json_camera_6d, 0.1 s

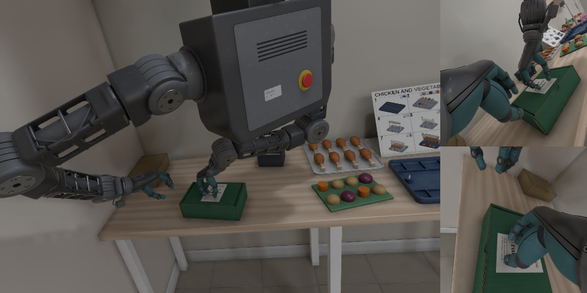R -39 180 1026, 18 89 42, -75 -15 64, 30, tips 15 24 125, 24 70 126, 6 69 125, -10 40 66. L -199 163 978, 55 55 63, -56 80 -20, 30, tips 15 -24 125, 22 -69 125, 4 -69 125, -13 -70 121. Base. Camera 680, -18 -89 -42
{"right": {"position": [-0.039, 0.180, 1.026], "rotation": [-0.635, 0.435, -0.638, -0.751, -0.153, 0.643], "gripper": 0.030, "thumb": [0.015, 0.024, 0.125], "index": [0.024, 0.070, 0.126], "middle": [0.006, 0.069, 0.125], "ring": [-0.010, 0.040, 0.066]}, "left": {"position": [-0.199, 0.163, 0.978], "rotation": [0.615, 0.242, -0.750, -0.562, 0.802, -0.202], "gripper": 0.030, "thumb": [0.015, -0.024, 0.125], "index": [0.022, -0.069, 0.125], "middle": [0.004, -0.069, 0.125], "ring": [-0.013, -0.070, 0.121]}, "base": [0.000, 0.000, 0.000]}

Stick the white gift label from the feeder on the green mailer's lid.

{"right": {"position": [-0.038, 0.189, 1.026], "rotation": [-0.635, 0.438, -0.637, -0.751, -0.154, 0.643], "gripper": 0.030, "thumb": [0.015, 0.024, 0.124], "index": [0.024, 0.070, 0.125], "middle": [0.006, 0.069, 0.125], "ring": [-0.010, 0.040, 0.067]}, "left": {"position": [-0.198, 0.163, 0.979], "rotation": [0.615, 0.242, -0.750, -0.562, 0.802, -0.201], "gripper": 0.030, "thumb": [0.015, -0.023, 0.125], "index": [0.022, -0.068, 0.125], "middle": [0.004, -0.069, 0.126], "ring": [-0.013, -0.069, 0.121]}, "base": [0.000, 0.000, 0.000]}
